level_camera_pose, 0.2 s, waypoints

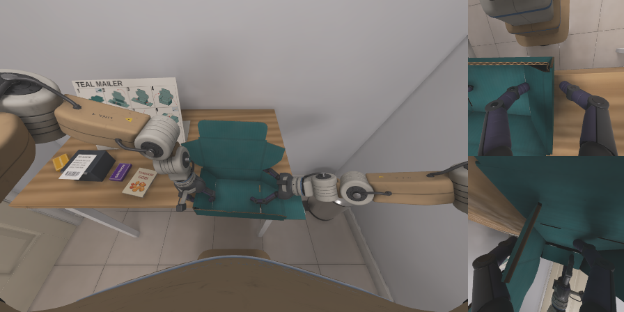R 85 546 287, -78 54 31, -21 25 -95, 93, tips 0 -55 146, 0 54 147. L -120 537 225, 12 99 0, -99 12 5, 49, tips 0 31 145, 0 -35 146. Base. Head 0 52. Camera 1435, 0 79 62, 100 0 0
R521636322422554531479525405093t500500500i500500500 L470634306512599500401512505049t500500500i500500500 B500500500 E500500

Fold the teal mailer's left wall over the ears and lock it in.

R522640322424556534480529407095i500503501 L470635306511599499401511506037t500496500i500509499
